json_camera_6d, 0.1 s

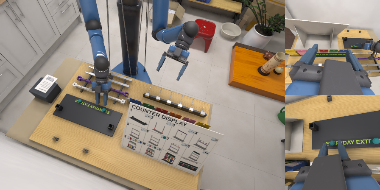R -232 43 901, -9 92 38, -97 -17 16, 34. L 123 -103 751, -44 89 8, -87 -45 20, 94. Base. Camera 1763, 5 -48 -88
{"right": {"position": [-0.232, 0.043, 0.901], "rotation": [-0.207, 0.356, -0.911, -0.974, -0.165, 0.157], "gripper": 0.034}, "left": {"position": [0.123, -0.103, 0.751], "rotation": [-0.214, -0.021, -0.977, -0.872, -0.446, 0.201], "gripper": 0.094}, "base": [0.000, 0.000, 0.000]}

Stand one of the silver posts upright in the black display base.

{"right": {"position": [-0.236, 0.027, 0.907], "rotation": [-0.340, 0.397, -0.853, -0.936, -0.230, 0.267], "gripper": 0.034}, "left": {"position": [0.101, -0.102, 0.762], "rotation": [-0.284, -0.055, -0.957, -0.785, -0.560, 0.265], "gripper": 0.094}, "base": [0.000, 0.000, 0.000]}
